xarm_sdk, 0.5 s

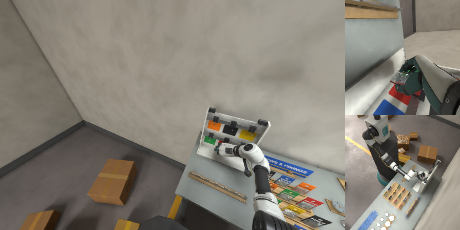R 641 -66 88, 66 1 -76, -21 96 -17, 40, tips 15 19 124, 21 69 125, 4 79 126, -12 75 122, -28 72 109. Base. Camera 72 35 750, 72 35 -60, 43 -90 0
arm.set_servo_cartesian([640.9, -65.5, 87.5, -167.0, 39.2, -159.3])
arm.set_gripper_position(355)
arm.move_thumb(14.8, 18.9, 124.4)
arm.move_index(21.2, 69.2, 124.7)
arm.move_middle(3.7, 78.8, 125.6)
arm.move_ring(-12.2, 74.6, 121.7)
arm.move_little(-27.9, 72.2, 108.9)
base.move(0.0, 0.0, 0.0)

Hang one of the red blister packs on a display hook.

arm.set_servo_cartesian([667.4, -64.8, 79.6, -166.9, 39.3, -159.3])
arm.set_gripper_position(221)
arm.move_thumb(13.0, 28.5, 122.2)
arm.move_index(21.2, 69.1, 124.7)
arm.move_middle(4.4, 71.9, 124.7)
arm.move_ring(-12.3, 71.5, 120.7)
arm.move_little(-27.7, 72.9, 108.9)
base.move(-0.2, 0.1, 0.0)
